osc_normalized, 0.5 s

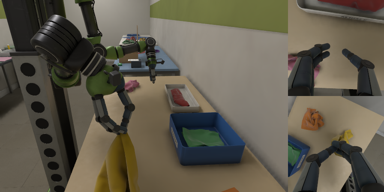R 314 -560 278, 28 -31 -91, -83 -56 -6, 0, tips 0 -4 144, 12 -2 144, -12 4 146. L 473 251 121, 9 0 -100, 0 -100 0, 30, tips 0 24 146, 12 -23 147, -12 -23 147. Base. Camera 352 -929 524, 5 91 -40, 100 -5 0

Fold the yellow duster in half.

[0.225, 0.035, 0.518, -0.146, -0.175, 0.115, 1.00, 0.000, 0.000, 0.000, 0.000, 0.000, 0.000, 0.000, 0.000, 0.000, 0.000, 0.000, 0.000, 0.000, 0.000, 0.000, 0.51, 0.000, 0.000, 0.000, 0.000, 0.000, 0.000, 0.000, 0.000, 0.000, 0.000, 0.000, 0.000]
